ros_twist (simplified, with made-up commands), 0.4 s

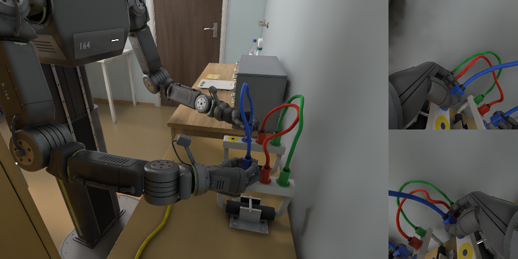R 591 -101 934, 24 96 -17, 97 -24 0, 15, tips 12 24 104, 20 51 106, 5 52 105, -8 36 47, -18 35 43. L 559 75 933, 49 -87 -8, -87 -49 0, 14, tips 13 -24 104, 20 -51 106, 6 -50 105, -9 -36 47, -18 -35 43. Base. Camera 639 -521 1246, -34 80 -49, 92 40 0

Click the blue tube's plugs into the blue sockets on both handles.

right_twist: {linear: {x: 0.001, y: 0.000, z: -0.015}, angular: {x: 0.00, y: 0.00, z: 0.00}}
right_gripper: {position: 0.000}
right_thumb: {thumb_x: 0.000, thumb_y: 0.000, thumb_z: 0.000}
right_index: {index_x: 0.000, index_y: 0.000, index_z: 0.000}
right_middle: {middle_x: 0.000, middle_y: 0.000, middle_z: 0.000}
right_ring: {ring_x: 0.000, ring_y: 0.000, ring_z: 0.000}
right_little: {little_x: 0.000, little_y: 0.000, little_z: 0.000}
left_twist: {linear: {x: -0.001, y: 0.001, z: -0.014}, angular: {x: 0.00, y: 0.00, z: 0.00}}
left_gripper: {position: 0.000}
left_thumb: {thumb_x: 0.000, thumb_y: 0.000, thumb_z: 0.000}
left_index: {index_x: 0.000, index_y: 0.000, index_z: 0.000}
left_middle: {middle_x: 0.000, middle_y: 0.000, middle_z: 0.000}
left_ring: {ring_x: 0.000, ring_y: 0.000, ring_z: 0.000}
left_little: {little_x: 0.000, little_y: 0.000, little_z: 0.000}
cmd_vel: {linear: {x: 0.000, y: 0.000}, angular: {z: 0.000}}
